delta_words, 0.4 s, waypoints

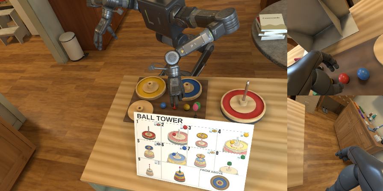R -326 624 1020, 0 100 0, -75 0 -66, 96, tips 15 -12 123, 21 106 124, 4 106 125, -13 107 122, -28 104 102. L 2 816 690, 0 100 0, -2 0 100, 37, tips 15 -21 124, 24 -73 125, 6 -73 125, -10 -40 66, -21 -39 60. Base. Camera 885, -14 73 67, 98 19 0

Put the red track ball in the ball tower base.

R right 0 L down 22 open 1t500499500i500501500m500501500r500499500l500500501 B500500500
